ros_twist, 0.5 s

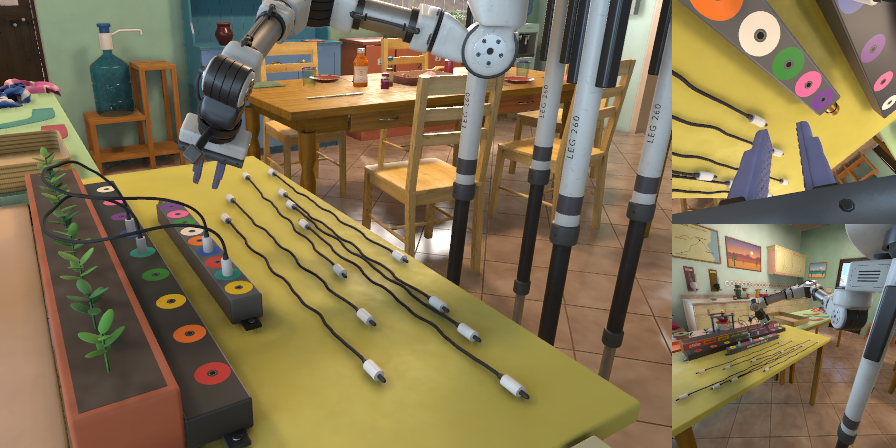R 803 -92 122, 4 -55 -84, 85 -42 32, 24. Base. Camera 1079 862 434, -46 -80 -38, -87 49 1

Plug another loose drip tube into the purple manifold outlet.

twist: {linear: {x: -0.081, y: -0.028, z: -0.074}, angular: {x: -0.50, y: 0.69, z: 0.68}}
gripper: {position: 0.024}
cmd_vel: {linear: {x: 0.000, y: 0.000}, angular: {z: 0.000}}
